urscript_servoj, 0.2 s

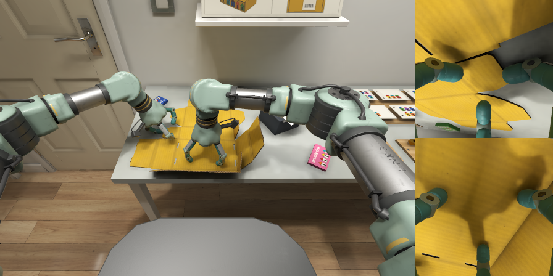R joints 84 11 -93 87 117 -103 -62, 502 3 17, -1 0 -100, -98 18 1, 90, tips 0 -53 147, 43 25 146, -49 27 146. L joints 81 34 -90 77 113 -73 -32, 620 146 14, 17 -36 -92, 7 93 -35, 48, tips 0 30 132, 28 -16 134, -28 -16 134. Torso joints 275. Base. Head 0 47. Camera 105 1 530, 68 0 -73, 0 -100 0
servoj([1.4639, 0.1999, -1.6191, 1.5151, 2.0352, -1.8030, -1.0736]) # right
rq_move(94) # right
set_thumb([0.000, -0.053, 0.147]) # right
set_index([0.043, 0.025, 0.146]) # right
set_middle([-0.049, 0.027, 0.146]) # right
servoj([1.4067, 0.5980, -1.5634, 1.3460, 1.9777, -1.2712, -0.5589]) # left
rq_move(169) # left
set_thumb([0.000, 0.030, 0.132]) # left
set_index([0.028, -0.016, 0.134]) # left
set_middle([-0.028, -0.016, 0.134]) # left
set_torso([0.275])
set_base([0.000, 0.000, 0.0000])
set_head([-0.0002, 0.8212])

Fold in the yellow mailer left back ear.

servoj([1.4248, 0.1949, -1.6234, 1.4954, 1.9944, -1.7850, -1.0931]) # right
rq_move(95) # right
set_index([0.045, 0.026, 0.146]) # right
set_middle([-0.045, 0.027, 0.146]) # right
servoj([1.3864, 0.5870, -1.5403, 1.2825, 2.0243, -1.2866, -0.6452]) # left
set_thumb([0.000, 0.031, 0.133]) # left
set_base([0.000, 0.000, 0.0003])
set_head([-0.0015, 0.8213])
